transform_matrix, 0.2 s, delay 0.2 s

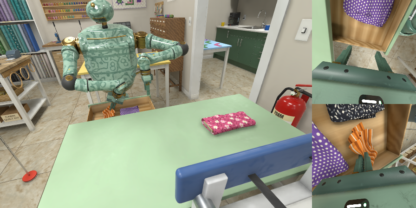R 306 -57 760, -15 -44 -88, -2 -89 45, 4. L 338 207 874, 1 0 -100, -100 0 -1, 70. Base. Camera 1294 47 1338, -84 19 -51, 25 97 -5
right matrix: 0.989 -0.015 -0.149 0.306 -0.081 -0.894 -0.442 -0.057 -0.127 0.449 -0.885 0.760; gripper: 0.004
left matrix: -0.003 -1.000 0.007 0.338 -1.000 0.003 0.003 0.207 -0.003 -0.007 -1.000 0.874; gripper: 0.070
base: 0.000 0.000 0.000

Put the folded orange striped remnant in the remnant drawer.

right matrix: 0.989 -0.008 -0.145 0.305 -0.075 -0.883 -0.463 -0.052 -0.124 0.469 -0.874 0.753; gripper: 0.006
left matrix: -0.003 -1.000 0.007 0.338 -1.000 0.003 0.002 0.206 -0.002 -0.007 -1.000 0.874
